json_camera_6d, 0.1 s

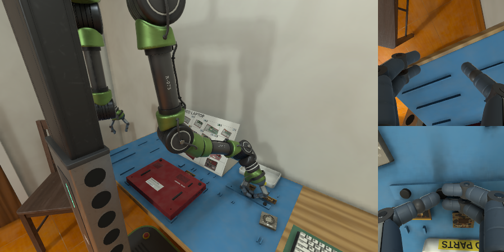R 297 328 820, 6 93 36, -74 -19 64, 2, tips 0 -10 129, 12 10 131, -12 8 130. L -488 32 1256, 0 91 42, 95 -12 28, 61, tips 0 39 146, 12 -38 147, -12 -38 147. Base. Camera 652, 0 -91 -41
{"right": {"position": [0.297, 0.328, 0.820], "rotation": [-0.664, 0.307, -0.682, -0.745, -0.194, 0.639], "gripper": 0.002, "thumb": [0.000, -0.010, 0.129], "index": [0.012, 0.010, 0.131], "middle": [-0.012, 0.008, 0.130]}, "left": {"position": [-0.488, 0.032, 1.256], "rotation": [-0.305, -0.397, 0.866, 0.952, -0.123, 0.279], "gripper": 0.061, "thumb": [0.000, 0.039, 0.146], "index": [0.012, -0.038, 0.147], "middle": [-0.012, -0.038, 0.147]}, "base": [0.000, 0.000, 0.000]}

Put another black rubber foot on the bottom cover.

{"right": {"position": [0.294, 0.312, 0.809], "rotation": [-0.690, 0.306, -0.656, -0.721, -0.210, 0.661], "gripper": 0.000, "thumb": [0.000, -0.008, 0.128], "index": [0.012, 0.008, 0.130], "middle": [-0.012, 0.005, 0.129]}, "left": {"position": [-0.488, 0.032, 1.256], "rotation": [-0.305, -0.397, 0.866, 0.952, -0.124, 0.279], "gripper": 0.060, "thumb": [0.000, 0.039, 0.146], "index": [0.012, -0.039, 0.147], "middle": [-0.012, -0.039, 0.147]}, "base": [0.000, 0.000, 0.000]}
